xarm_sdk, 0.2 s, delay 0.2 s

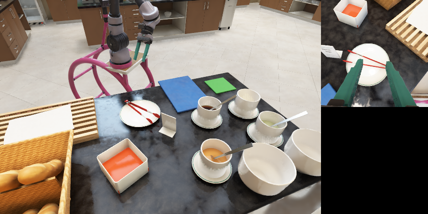R 583 -382 345, -1 -64 -77, -100 6 -4, 45. Camera 1103 -1203 801, -33 69 -65, 90 43 0
arm.set_servo_cartesian([582.9, -382.4, 344.7, -177.3, -39.4, -94.9])
arm.set_gripper_position(478)

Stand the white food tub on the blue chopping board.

arm.set_servo_cartesian([613.3, -476.5, 314.4, -178.6, -38.4, -102.1])
